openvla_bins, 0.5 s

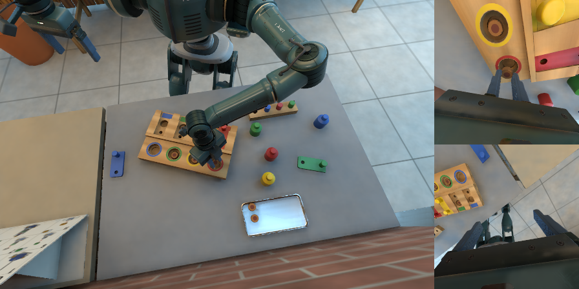R -402 -264 572, 3 39 92, -96 -25 13, 110. L -7 59 696, 21 54 82, 69 -67 26, 23. Base. Camera 728, -3 -39 -92

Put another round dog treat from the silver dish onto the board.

128 128 128 128 128 128 255 127 129 132 128 128 128 39 128 128 128
